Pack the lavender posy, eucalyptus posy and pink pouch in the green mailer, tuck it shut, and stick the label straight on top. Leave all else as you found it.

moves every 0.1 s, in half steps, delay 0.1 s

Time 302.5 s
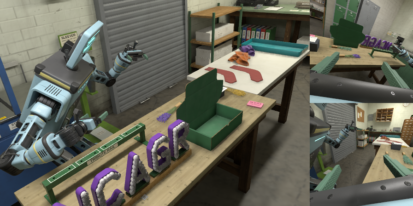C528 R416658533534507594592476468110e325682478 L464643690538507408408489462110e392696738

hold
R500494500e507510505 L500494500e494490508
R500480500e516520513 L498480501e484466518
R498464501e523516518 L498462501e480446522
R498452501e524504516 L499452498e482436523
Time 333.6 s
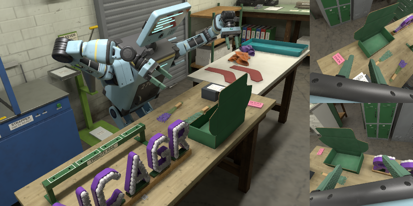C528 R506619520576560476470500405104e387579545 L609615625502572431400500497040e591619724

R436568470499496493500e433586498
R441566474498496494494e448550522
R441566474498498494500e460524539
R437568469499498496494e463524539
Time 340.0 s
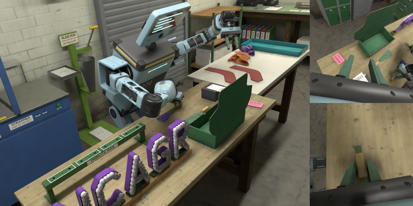C528 R524702620527588539581501442029e486647525 L609615625502572431400500497040e591619724

hold
R500500500500500500497
hold
R500500500500500500497
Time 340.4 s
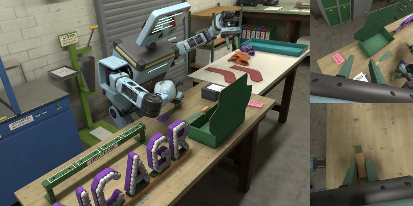C528 R524702620527588539581501442022e486647525 L609615625502572431400500497040e591619724

hold
R500500500500500500497
hold
R500500500500500500497
R500496500
R499480498
R499462498500500500497
R499448496e502456493
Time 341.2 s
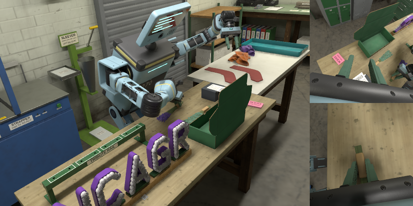C528 R524700620527588539581501442021e486646525 L609615625502572431400500497040e591619724

R499438496e502448493
R497432497
R497436497
R497448497
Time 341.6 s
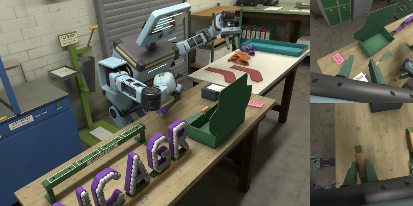C528 R524687619527588539581501442021e486636524 L609615625502572431400500497040e591619724

R497462497
R499480498
hold
hold
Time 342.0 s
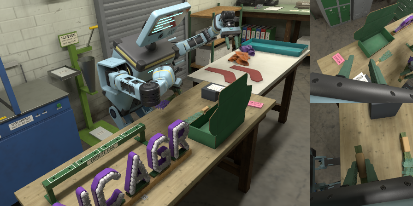C528 R523679618527588539581501442021e485631523 L609615625502572431400500497040e591619724

R529494497499502498500
R559486492497502497500
R584480485495502497500
R599478475495502497500e518482516
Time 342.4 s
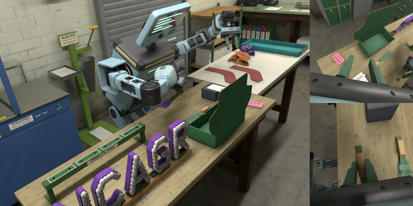C528 R530677618528588538581499441021e487630525 L609615625502572431400500497040e591619724

R601480465496502495500e514484514
R599484453496502493500
R595488442495502494500
R588494431496502495500
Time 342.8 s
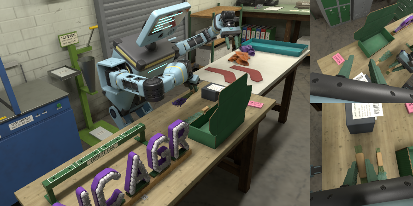C528 R551673610532588535580494440021e490627528 L609615625502572431400500497040e591619724

R582498423495502494500
R574502417495502494500
R567506412496502495500
R562508409496502495500
